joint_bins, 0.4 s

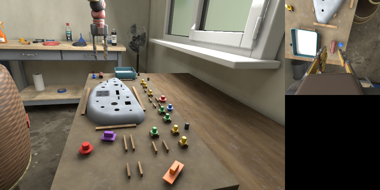R joints -32 33 23 73 0 50 134, 614 356 158, 0 -1 -100, -98 22 0, 42. Torso joints 267. Base. Camera 236 -586 326, 56 73 -39, 81 -59 5

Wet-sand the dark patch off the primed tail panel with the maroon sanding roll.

124 149 133 117 128 113 156 81 128 128 128 128
